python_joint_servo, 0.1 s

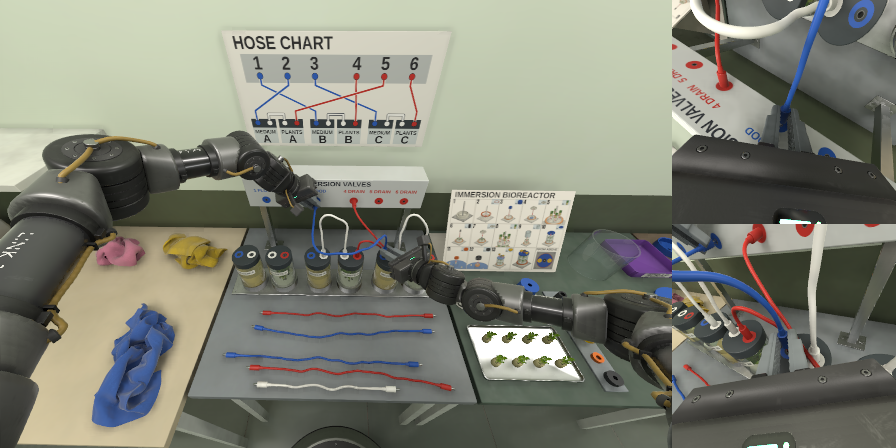R joints 50 44 -92 102 16 -27 63, 610 -154 191, 78 49 -38, 53 -85 0, 12. L joints 92 17 -108 69 -39 5 -29, 720 68 283, 37 -44 -81, 2 88 -47, 12. Torso joints 884. Base. Head 0 45. Camera 131 1 783, 71 0 -70, 0 -100 0
right.servo_j([0.881, 0.770, -1.608, 1.785, 0.277, -0.474, 1.100])
right.gripper.move(0.012)
left.servo_j([1.605, 0.297, -1.885, 1.198, -0.677, 0.087, -0.502])
left.gripper.move(0.012)
torso.move(0.884)
base.move(0.000, 0.000, 0.000)
head.move(-0.001, 0.782)

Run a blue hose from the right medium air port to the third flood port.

right.servo_j([0.872, 0.757, -1.611, 1.745, 0.258, -0.456, 1.116])
right.gripper.move(0.000)
left.servo_j([1.595, 0.267, -1.890, 1.122, -0.666, 0.110, -0.521])
left.gripper.move(0.000)
